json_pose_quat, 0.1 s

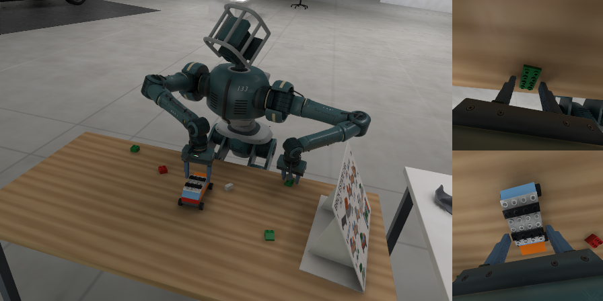R 474 51 89, 0 1 -100, 21 -98 -1, 72. L 194 347 19, -39 1 -92, -2 -100 0, 47. Base. Camera 1407 548 828, -80 -33 -50, -42 90 7
{"right": {"position": [0.474, 0.051, 0.089], "rotation": [0.006, -0.995, -0.104, 0.001], "gripper": 0.072}, "left": {"position": [0.194, 0.347, 0.019], "rotation": [0.004, -0.980, 0.010, 0.200], "gripper": 0.047}, "base": [0.000, 0.000, 0.000]}

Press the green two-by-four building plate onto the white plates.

{"right": {"position": [0.475, 0.051, 0.089], "rotation": [0.006, -0.995, -0.104, 0.000]}, "left": {"position": [0.195, 0.347, 0.015], "rotation": [0.003, -0.980, 0.006, 0.200], "gripper": 0.007}}
